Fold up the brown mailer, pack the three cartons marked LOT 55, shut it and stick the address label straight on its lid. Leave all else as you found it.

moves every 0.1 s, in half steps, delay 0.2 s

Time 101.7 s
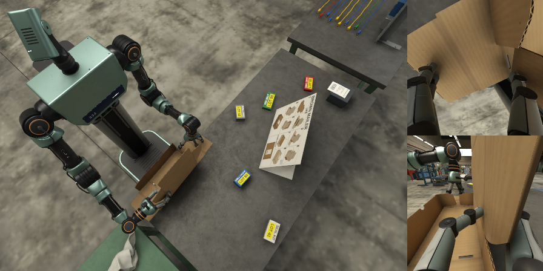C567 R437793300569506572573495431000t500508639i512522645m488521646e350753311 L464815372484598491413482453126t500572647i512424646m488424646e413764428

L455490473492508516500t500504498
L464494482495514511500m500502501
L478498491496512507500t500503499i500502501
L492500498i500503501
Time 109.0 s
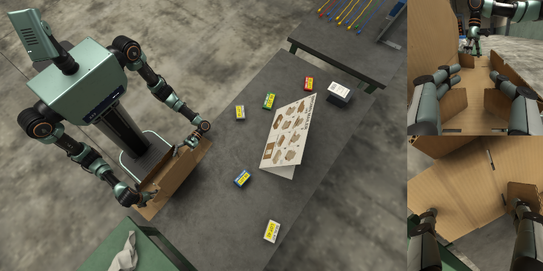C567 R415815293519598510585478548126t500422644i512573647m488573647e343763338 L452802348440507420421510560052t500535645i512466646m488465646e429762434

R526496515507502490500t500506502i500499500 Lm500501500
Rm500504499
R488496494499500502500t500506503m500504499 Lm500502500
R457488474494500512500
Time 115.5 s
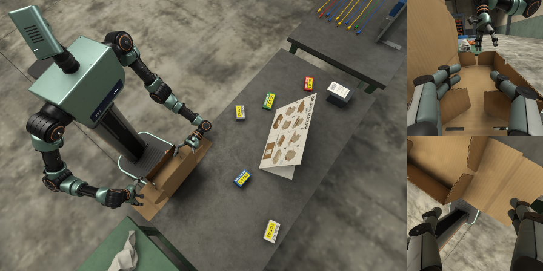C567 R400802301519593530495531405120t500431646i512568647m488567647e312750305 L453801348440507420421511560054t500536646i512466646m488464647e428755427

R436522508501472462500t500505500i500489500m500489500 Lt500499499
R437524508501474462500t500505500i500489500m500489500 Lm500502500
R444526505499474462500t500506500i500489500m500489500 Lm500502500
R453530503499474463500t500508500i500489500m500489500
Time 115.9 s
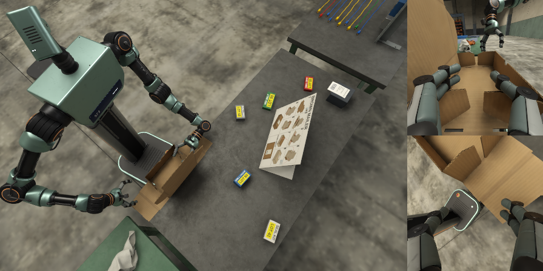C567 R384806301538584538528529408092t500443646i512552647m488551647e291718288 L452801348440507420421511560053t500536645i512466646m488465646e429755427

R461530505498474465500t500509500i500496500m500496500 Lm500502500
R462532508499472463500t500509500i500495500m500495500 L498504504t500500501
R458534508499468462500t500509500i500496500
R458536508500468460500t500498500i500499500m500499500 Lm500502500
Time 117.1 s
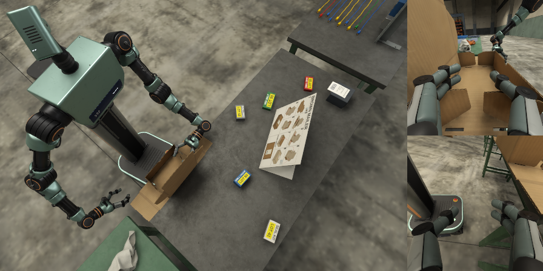C567 R366832301556547568582478448059t500461646i512537647m488537647e303747307 L453801348440507420421511560053t500536646i512466646m488466647e429754427

R530470473500498500500
R515454483505496494500
R506446492508494488500 Lm500501499
R505442496509494487500
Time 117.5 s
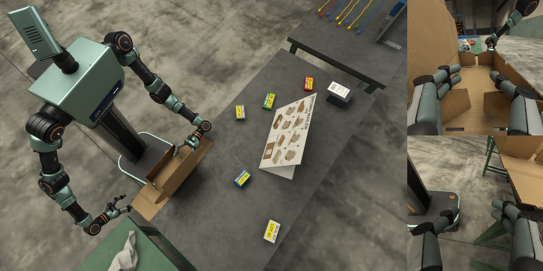C567 R373833294554548569584477451059t500461646i512537647m488537647e313749303 L453801348440507420421511560052t500535646i512466646m488467647e429754427

R506444496505496491500 Lm500500499
R513444497496500495500
R518444500488502496500 Lt500500499
R527442505482504491500
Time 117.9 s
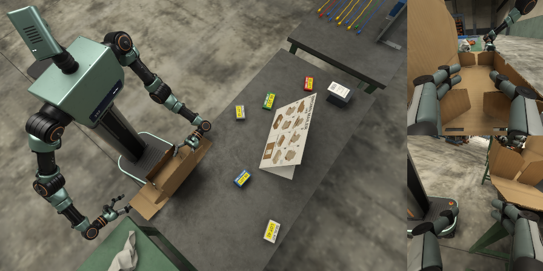C567 R375822293554541573584473453059t500461646i512537647m488537647e310747301 L453801348440507420421511560052t500535646i512466646m488467646e429754427

R536444509478504486500i500501500
R544446516474504480500 Lt500501500m500501501
R550450521469504473500
R555458528466504465500 Lm500501501
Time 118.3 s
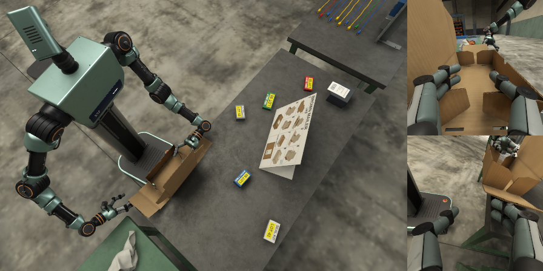C567 R381809293559547565581460456059t500461646i512537647m488537647e297734297 L453801348440507420421511560052t500535645i512466646m488465646e429754427

R557468529466500460500i500502500
R562478525465494458500
R564484519464486457500 Lt500501501m500502500
R568486517464482457500i500503500
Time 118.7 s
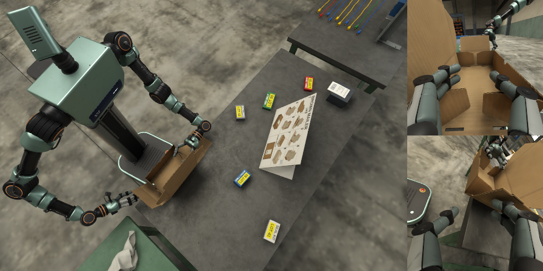C567 R394802298572545554566432469059t500461646i512536646m488537647e293733299 L453801348440507420421511560053t500535645i512466646m488465647e429754427

R568484517463476459500
R568484517463472463500
R569486515465462464500 Lm500503499
R572492517467442468500i500502501
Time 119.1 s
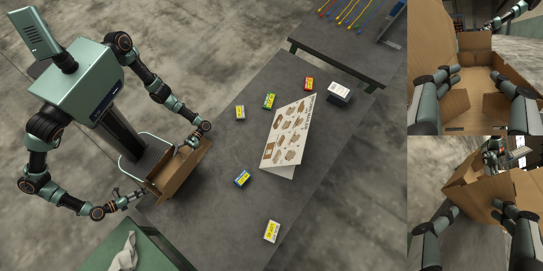C567 R408798301576535554543410499060t500461646i512538646m488537647e302745305 L453801348440507420421511560054t500536646i512466646m488465647e429754427

R562498518464440486500i500501501
R544504520452466514500
R523508521444496530500 Lm500501500
R517510520445506533500i500499500 Lt500499499
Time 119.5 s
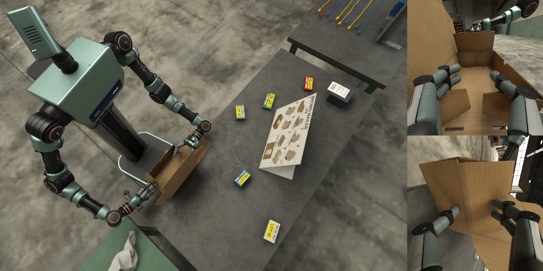C567 R422798305559541570521409535060t500461646i512540647m488537647e322754306 L453801347440507420421510560053t500536646i512466646m488467646e429754427

R517516515451508531500i500498500
R519522512457508527500i500498500
R515526510463506524500i500497500 Lm500501500
R512528508469506522500
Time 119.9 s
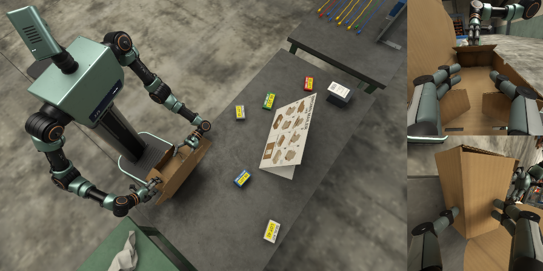C567 R425801308547575546540435565061t500461646i512540647m488537647e327759315 L452801348440507420421511560052t500535645i512466646m488466646e429754427

R507524508477506515500i500497500
R502514505i500497500 Lt500501501m500500501
Ri500497500
R498504504501500503500
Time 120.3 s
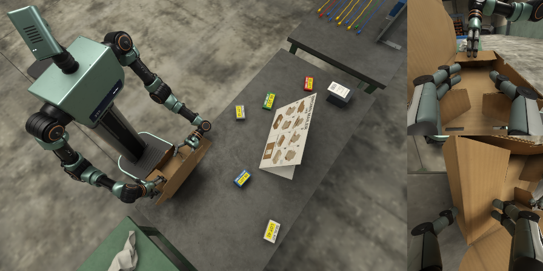C567 R428806308538588528550455574061t500460646i512538647m488537647e333763325 L453801348440507420421511560052t500535645i512466646m488466646e429754427

Rt500502500
hold
R498502504500500500500t500501500m500497500
R499504506495500504500i500499500m500495500
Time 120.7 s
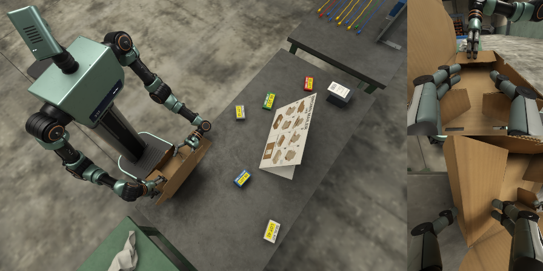C567 R427807308537589528550456574061t500460646i512538647m488537647e334763326 L453801348440507420421511560053t500536646i512466646m488465647e429754427

R500508509493502510500t500500499m500495500
R502510510488504514500m500495500 Lm500502499
R503514508483504516500t500503500i500498500m500498500 Lt500500499
R500516504480502517500t500507500i500496500m500497500
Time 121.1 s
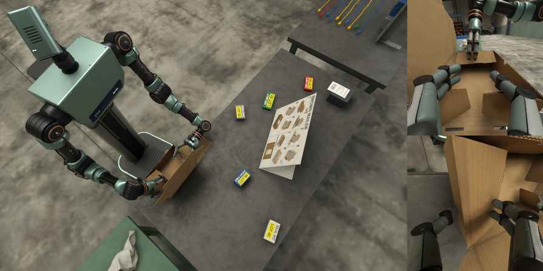C567 R428808309534591524553461576059t500460645i512537647m488533647e338764330 L453801348440507420421511560053t500536646i512466646m488465647e429754427

R498518504480502517500
R499520502481504515500t500507499i500496499m500496499
R499520502485504512500i500495499m500495499
R499518502487502512500t500505500
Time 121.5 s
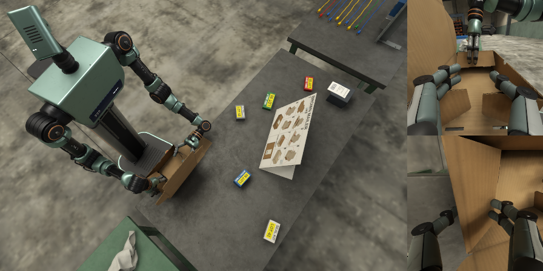C567 R428811309523597510558478579053t500463645i512535647m488531646e345765340 L453801348440507420421511560052t500535645i512466646m488466646e429754427

R497516501488502510500t500505500i500496500m500496500
R496516498491502509500t500507500i500497500m500496500 Lm500500501
R495516497495500506500t500507499i500496500m500495500 Lt500501501
R495514497t500508499i500495500m500494500
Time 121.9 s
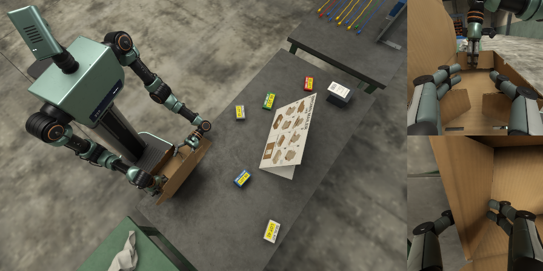C567 R427814308516599500561490579045t500467645i512530646m488527645e349764346 L453801348440507420421511560052t500535645i512466646m488466646e429754427

R495512497t500508498i500494499m500493499
R495510497500500500500t500509498i500494499m500493499
R495508497t500509498i500494499m500493499
R495506497t500509499i500494499m500493499 Lm500501499
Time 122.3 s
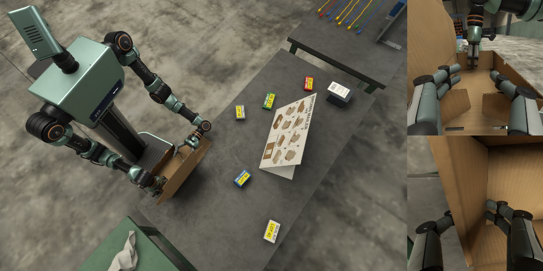C567 R427816307514599498561493579034t500473644i512525645m488523645e348764345 L453801348440507420421511560053t500536646i512466646m488465647e429754427

R495506497t500509499i500494499m500492499
R495504497t500509498i500493499m500491498
R495504497t500510498i500492499m500489498
R495504497t500510498i500491498m500488497
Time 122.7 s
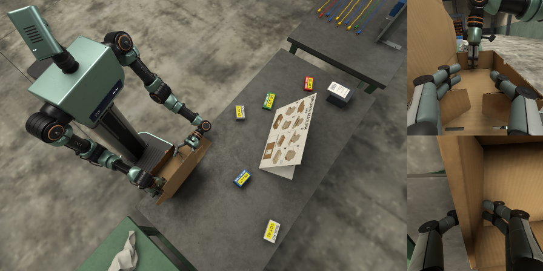C567 R426817306514599498560493579025t500478644i512520645m488520646e347765344 L453801348440507420421511560053t500536646i512466646m488466646e429754427

R495504497t500511497i500490497m500487496
R495506497t500513496i500489496m500486495
Rt500513496i500488496m500485495
Rt500514495i500487496m500484495 Lt500500499
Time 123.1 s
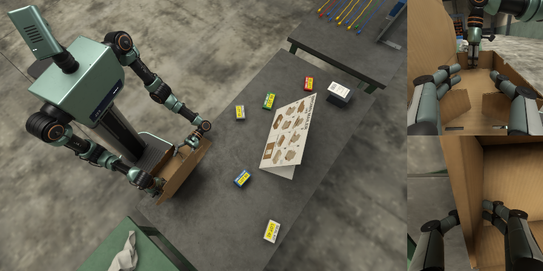C567 R426816306514599498560493579023t500479644i512519645m488519646e347765344 L453801348440507420421511560053t500536646i512466646m488466646e429754427

R495504497504500497500 Lm500500501
R495504497506500496500t500515494i500486495m500483494
R495504497507500495500
R495504497507500495500t500516494i500485494m500482493
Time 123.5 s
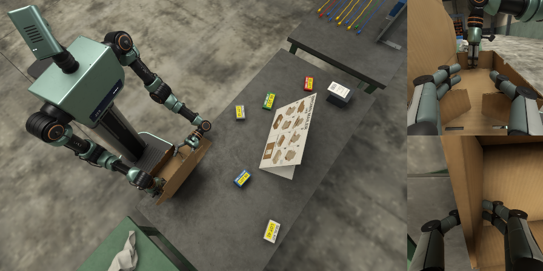C567 R426816306515599499560492579022t500480644i512519645m488518646e347765343 L453801348440507420421511560052t500535645i512466646m488466646e429754427

R494502499507498495500
R496502500507498495500t500517494i500484494m500480493
R496500500510500494500t500518493i500484494m500481493 Lt500501501m500500499
R497500501510500494500
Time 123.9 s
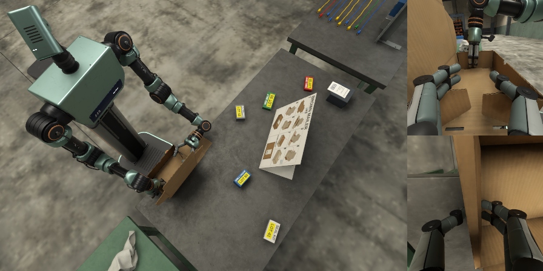C567 R425817305519598504559485579016t500482643i512515644m488515645e343765339 L453801348440507420421511560053t500535645i512466646m488465647e429754427

R499498502507498495500t500519492i500486494m500483493
Rt500517493i500489496m500486494 Lm500501500
R501498503502500496500t500518492i500488495m500485493 Lt500499500
R501498503t500519491i500487494m500483492 Lm500502500
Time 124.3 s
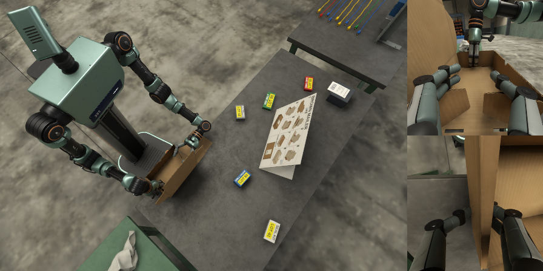C567 R425817305522597510558479579004t500487642i512509643m488508644e341765335 L453801348440507420421511560054t500536646i512466646m488465646e429755427

Rt500520491i500486494m500482492
Rt500521490i500485493m500482491
hold
Rt500522489i500484492m500481490
R501498503503500499500 Lt500499500m500503500
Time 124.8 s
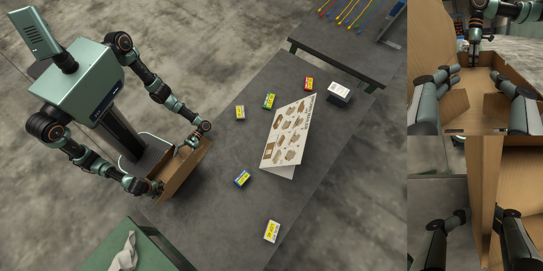C567 R425817305523597510558478579004t500488643i512508643m488508645e340765335 L453801348440507420421511560053t500536646i512466646m488465646e429755427

R501498503504500497500
Lm500503501
hold
hold
R499498502506500496500
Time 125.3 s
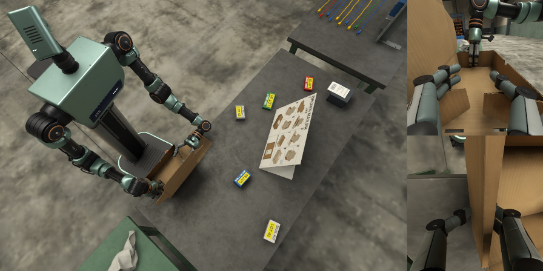C567 R425817305524596511558477578004t500488643i512508644m488508645e340765334 L453801348440507420421511560053t500535646i512466646m488465647e429755427

R499498502511498492500
Lm500502499
Ri500483491m500480489 Lt500500499
hold
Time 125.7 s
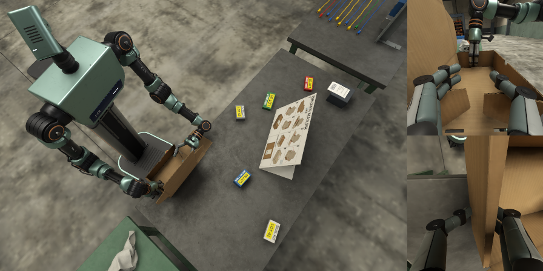C567 R425817305526595515557472578004t500488643i512508644m488508645e338764332 L453801348440507420421511560052t500535646i512466646m488466647e429755427

hold
Lm500501500
hold
R501496503500500500500t500516492i500486493m500484492
R504496506492502507500t500506498i500495498m500494498 Lt500500501m500500501
R504490509485502512500t500499500i500501500m500501500 Lm500500501
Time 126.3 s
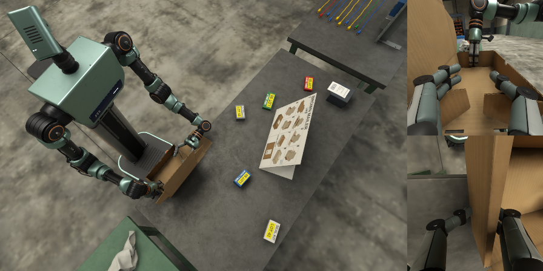C567 R425817305527595516556471578004t500488643i512509644m488509645e338764332 L453801348440507420421511560052t500535645i512466646m488467646e429755427

R503474508492502507500t500498500i500502500m500502500
R498460504504500500500i500502500m500502500 Lm500501499
R492452498520498492500i500502500m500502500
R488452496531496487500
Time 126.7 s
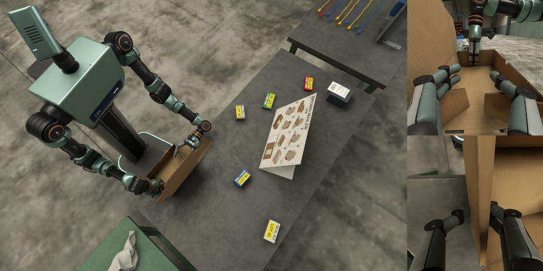C567 R425812306522597511558478578010t500483644i512510644m488510645e341765335 L453801348440507420421511560052t500535646i512466646m488466647e429755427

R487460495540496480500 Lt500501500
R488470496545498474500t500503499
R487478498549498471500t500502499
R487488495552498468500
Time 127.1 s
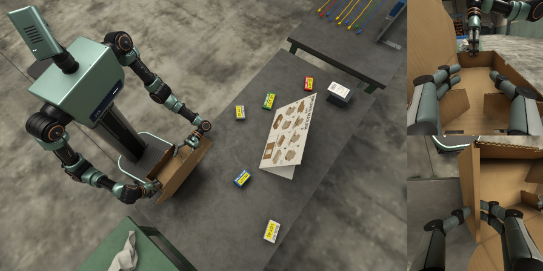C567 R423804306532589533552454572011t500484643i512512644m488512646e334762322 L453801348440507420421511560052t500535646i512466646m488466646e429755427

R488496494556498466500
R488502494553500466500
R492506494542500470500 Lm500501501
R496512498526500480500t500499501i500503501m500504500
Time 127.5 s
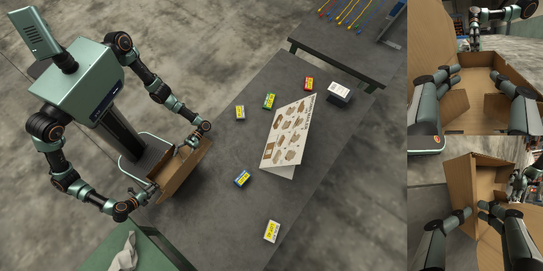C567 R421802306549561563537420548010t500485643i512512644m488512646e324755308 L453801348440507420421511560053t500536646i512466646m488466646e429755427

R500516504t500497502i500504502m500505501
R500518504i500504502m500505501
R498520504i500503501
R498518504m500501500
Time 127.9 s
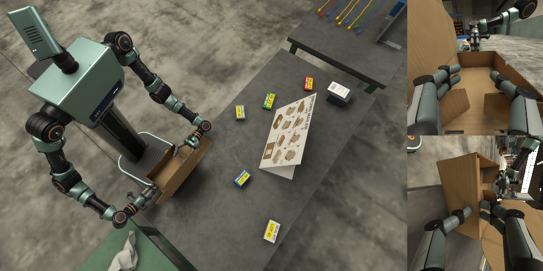C567 R421804305555543571526410534015t500484644i512516645m488516646e326755307 L453801348440507420421511560053t500536646i512466646m488465647e429754427

Ri500497500m500498500
Rm500495499 Lm500502499
Ri500493499m500493499 Lt500500499
Ri500491499m500492499
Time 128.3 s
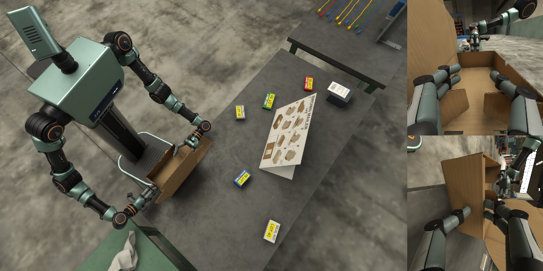C567 R420806304556542571526409534023t500483645i512522647m488523647e327755307 L452801348440507420421510560052t500536645i512466646m488466646e429754427

R504508509i500490499m500491499 L500502504
R505510512i500490499m500490499 L501502507 B500500498
R508510515498498504500i500489498m500490498 L503502513499498502500 B501499495
R510510516i500489498m500490498 L503502517499496502500 B502499492
R511512519496496503500i500488497m500489497 L503504520502496501500t500501500m500500501 B502499491
